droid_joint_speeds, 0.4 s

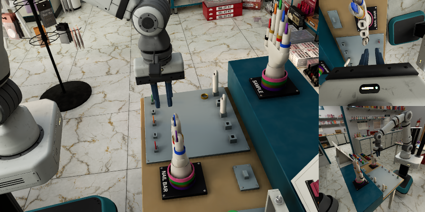R joints 22 16 104 1 60 76, 511 -175 201, 0 1 -100, -99 14 0, 19. Torso joints 421. Camera 430 -781 649, 9 79 -60, 97 -20 -12

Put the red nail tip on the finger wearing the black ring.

[-0.10, 0.02, 0.49, -0.01, -0.51, 0.11, 0.86, 0.000]
